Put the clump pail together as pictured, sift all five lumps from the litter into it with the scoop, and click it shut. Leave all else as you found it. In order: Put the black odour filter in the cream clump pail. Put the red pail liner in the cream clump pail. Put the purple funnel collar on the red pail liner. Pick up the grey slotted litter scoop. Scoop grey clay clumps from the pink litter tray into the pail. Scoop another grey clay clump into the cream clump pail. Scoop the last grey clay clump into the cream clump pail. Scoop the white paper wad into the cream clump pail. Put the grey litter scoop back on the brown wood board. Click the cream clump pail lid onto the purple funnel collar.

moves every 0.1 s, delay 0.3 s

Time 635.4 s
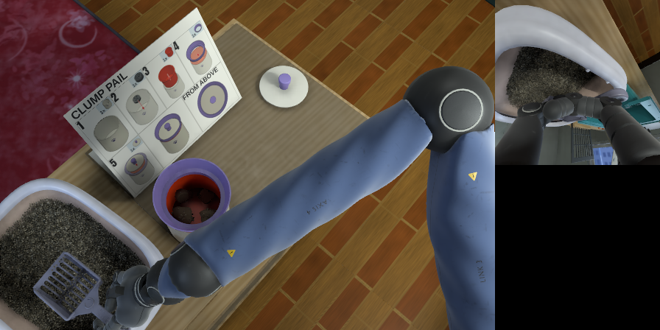C567 R428752276442581494497491400000t500498664i515473619m485532679e569641327

hold
hold
hold
hold
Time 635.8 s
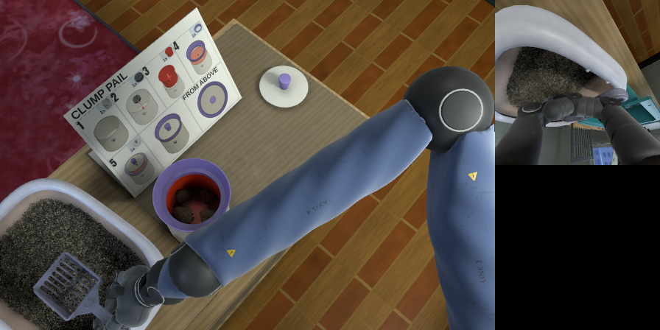C567 R428752276442581494497491400000t500498664i515473619m485532679e569641327

hold
hold
hold
hold
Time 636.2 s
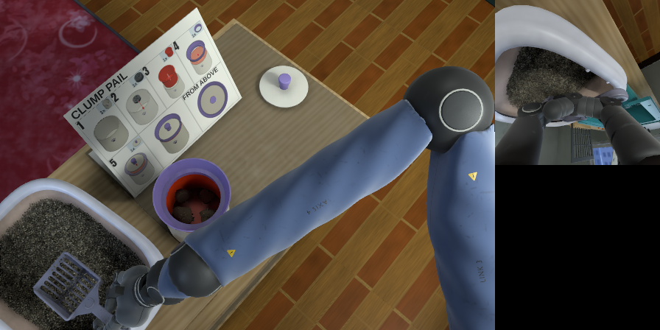C567 R428752276442581494497491400000t500498664i515473619m485532679e569641327

hold
hold
hold
hold
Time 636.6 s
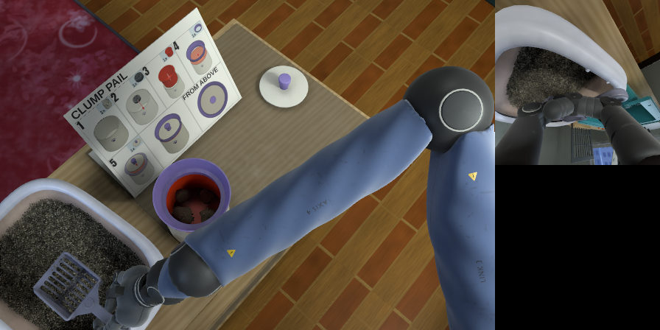C567 R428752276442581494497491400000t500498664i515473619m485532679e569641327

hold
hold
hold
hold
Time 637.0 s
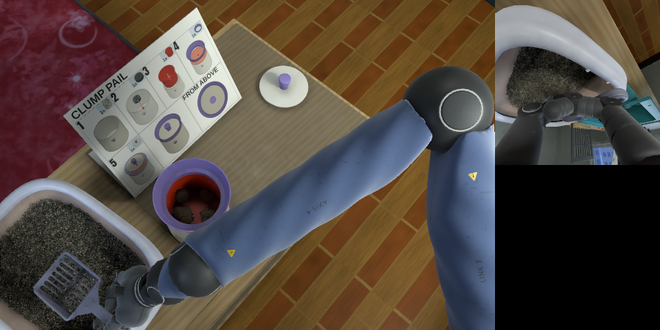C567 R428752276442581494497491400000t500498664i515473619m485532679e569641327

hold
hold
hold
hold
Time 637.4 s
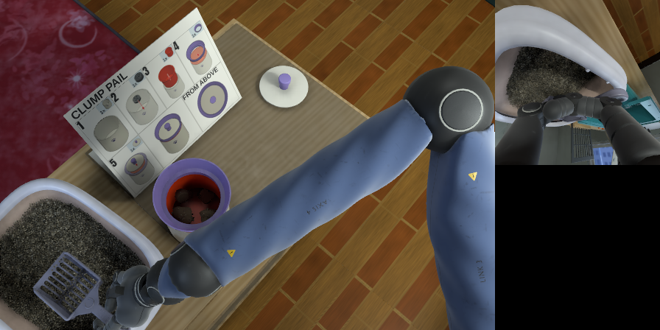C567 R428752276442581494497491400000t500498664i515473619m485532679e569641327

hold
hold
hold
hold
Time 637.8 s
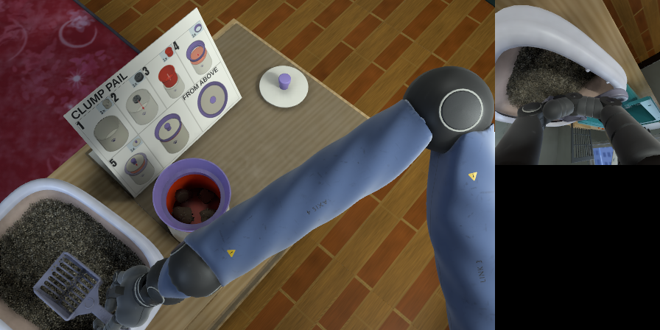C567 R428752276442581494497491400000t500498664i515473619m485532679e569641327

hold
hold
hold
hold
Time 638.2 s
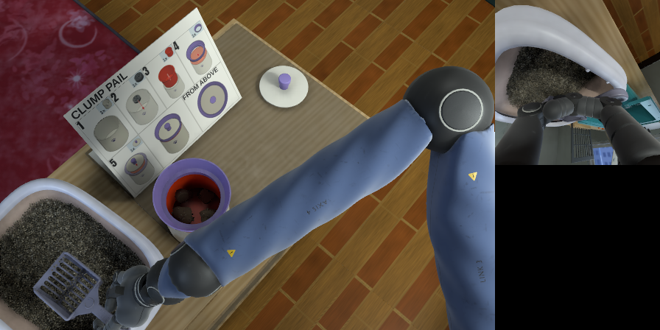C567 R428752276442581494497491400000t500498664i515473619m485532679e569641327

hold
hold
hold
hold
